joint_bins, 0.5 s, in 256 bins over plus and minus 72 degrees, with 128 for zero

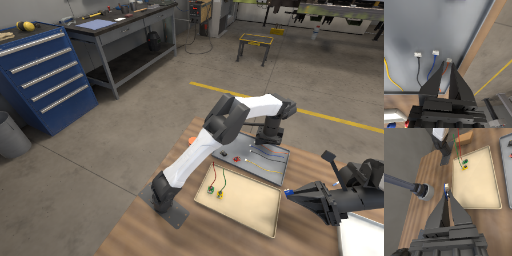R joints 23 14 108 77 31 92, 255 -32 164, -49 72 -49, 87 36 -34, 7. L joints 22 51 55 64 88 -58, 533 146 18, 15 -9 -98, 97 18 13, 18. Camera -95 50 649, 57 43 -70, 61 -80 0

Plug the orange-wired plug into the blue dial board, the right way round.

128 128 128 128 128 128 0 128 129 125 130 129 127 62
